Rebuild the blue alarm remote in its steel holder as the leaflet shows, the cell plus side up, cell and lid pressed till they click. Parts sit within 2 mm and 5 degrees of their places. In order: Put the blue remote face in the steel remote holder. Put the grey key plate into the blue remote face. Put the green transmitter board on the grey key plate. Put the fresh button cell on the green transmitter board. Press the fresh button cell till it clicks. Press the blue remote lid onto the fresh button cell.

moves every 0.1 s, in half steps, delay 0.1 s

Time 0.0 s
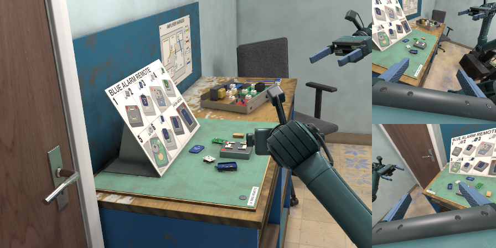C521 R596568536413530462463510592110e674618543 L546584441514534593599499485110e583612352

hold
B503497506
B510490521
B518483538
B524478548
B524478548
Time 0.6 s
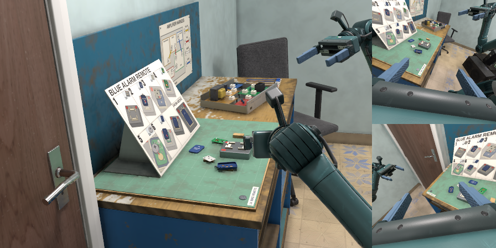C521 R584568537416530455456510589110e665618549 L542584438506534594600499494110e585612352

B518483538
B509491520
hold
hold
hold
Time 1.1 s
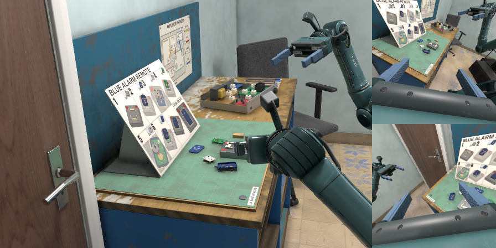C521 R570568537421530447447510584110e646618558 L537584435498534594600499503110e589612354

hold
hold
hold
R480512498505504493460
R458526497508510485460
R444534497512514481460
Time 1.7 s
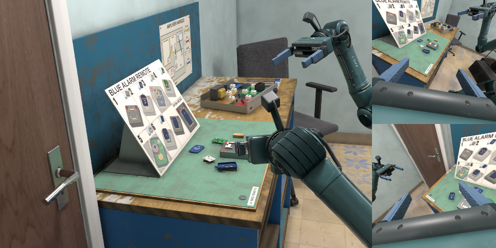C521 R568569537421533449449510585107e646617559 L537584435498534594600499503110e589612353

R434540496515516478460
R428542495515518474463
R428544497515518474500
R430548496515518476500
R436552494515518476500e448436532
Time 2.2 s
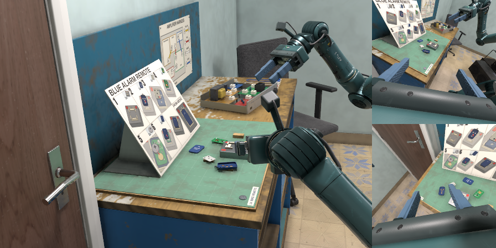C521 R548581535425558468466508594057e639598574 L537584435498534594600499503110e589612353

R440558493513518475500e438458515
R443566489511518475500e426488493
R450574482511516477500e426516475
R455580474509514479500
R459586469507514479500
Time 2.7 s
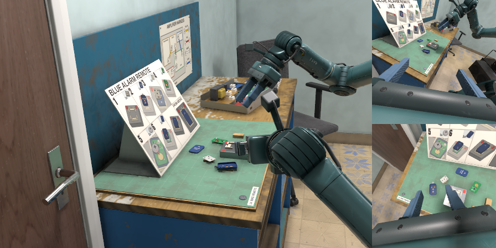C521 R534597532436575485481504598052e624595573 L537584435498534594600499503110e589612353

R465586470507514479500
R469582472507514479500
R473578477507514479500
R480572482
R487562488
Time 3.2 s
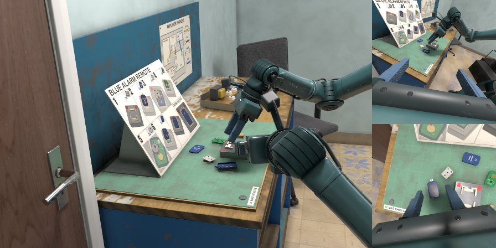C521 R524620524453588497495500600052e609603561 L537584435498534594600499503110e589612353

R495546495500500500500
R500530498
R500514500
hold
hold
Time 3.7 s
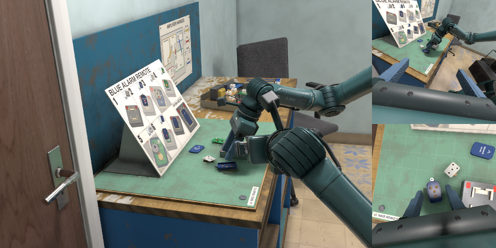C521 R522631522454589498495500600052e610606559 L537584435498534594600499503110e589612353

hold
R497518496500500500493
R495536493
R497536496
R498526500
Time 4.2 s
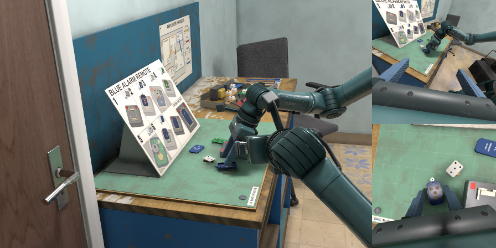C521 R521636521454589498495500600045e610608558 L537584435498534594600499503110e589612353

R500514500
hold
R500500500
hold
R500500500500500500488
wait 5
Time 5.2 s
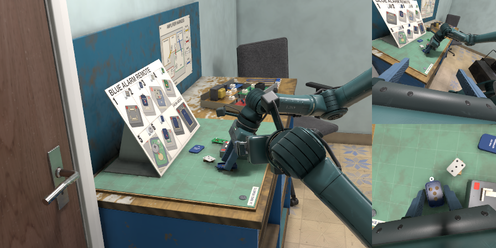C521 R521639521454589498495500600045e611609558 L537584435498534594600499503110e589612354

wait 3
R500500500500500500497
R500500500500500500497
R500500500500500500497
hold
R500498500
R500490500
R500478500
R500462502500502500500
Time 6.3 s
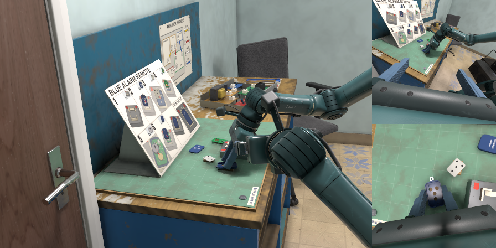C521 R521638521454589498495500600035e610608558 L537584435498534594600499503110e589612353

R503452510500506500500
R512460534500514500500
R521476557500522500500
R529490574500528500500
R531498580500530500500e543492527
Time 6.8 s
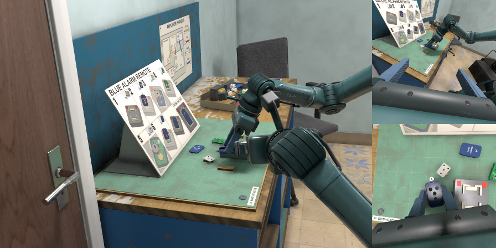C521 R524628531454589504509500600035e614604564 L537584435498534594600499503110e589612353

R529502576500528500500e540494523
R524504565500526498500
R517510544500516498500
R509518523500506500500
R505516511
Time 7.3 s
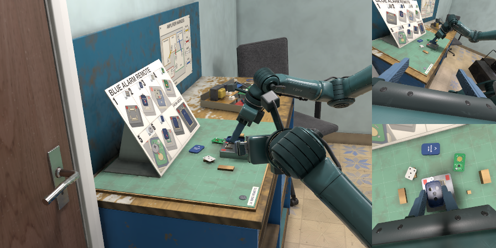C521 R531629547456589513529500596035e621602568 L537584435498534594600499503110e589612354

R502508504
R500504500
hold
hold
hold
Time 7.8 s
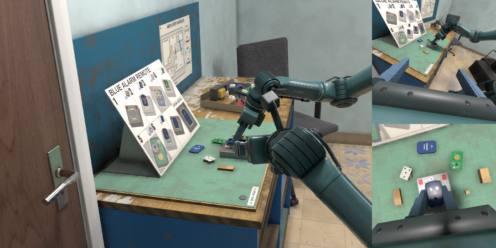C521 R531631548456589514530500595035e623603568 L537584435498534594600499503110e589612353

R498504498
R498510498
R500510500
R500508500
R500506500
R500506500
